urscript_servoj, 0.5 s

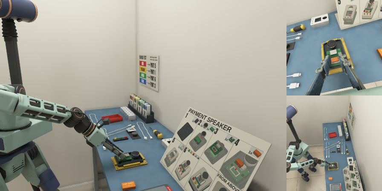R joints 60 74 69 133 -135 32 -117, 522 121 874, 54 44 -72, 63 -78 0, 30. Torso joints 366. Base. Camera 898 -672 1348, -30 93 -22, 95 31 0
servoj([1.0436, 1.2881, 1.2049, 2.3168, -2.3640, 0.5517, -2.0504])
rq_move(199)
set_torso([0.366])
set_base([0.000, 0.000, 0.0000])

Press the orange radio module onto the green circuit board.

servoj([0.9505, 1.1983, 1.2718, 2.2544, -2.2268, 0.5487, -2.0384])
rq_move(200)
